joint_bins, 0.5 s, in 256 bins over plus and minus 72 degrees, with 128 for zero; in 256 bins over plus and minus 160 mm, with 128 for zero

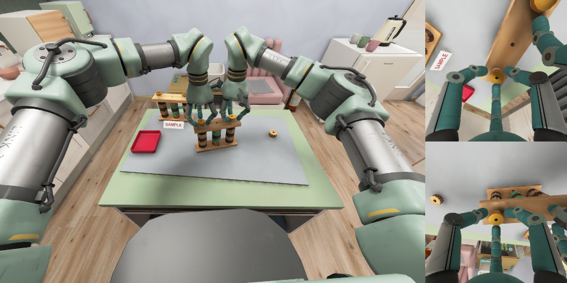R joints 94 19 -80 72 -136 127 122, 587 -109 167, 0 0 -100, 40 92 0, 35, tips 0 -25 146, 22 13 147, -22 13 147. L joints 105 8 -101 69 -106 105 -87, 567 13 167, 0 0 -100, -40 -92 0, 35, tips 0 26 147, 23 -13 146, -22 -12 147. Torso joints 299. Base. Camera 107 -5 534, 69 -4 -73, -6 -100 0

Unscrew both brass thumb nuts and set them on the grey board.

130 128 124 127 133 124 105 15 128 132 128 124 126 127 132 126 128 127 128 129 128 126 129 153 14 128 122 127 119 133 128 135 132 127 128 128 128 128
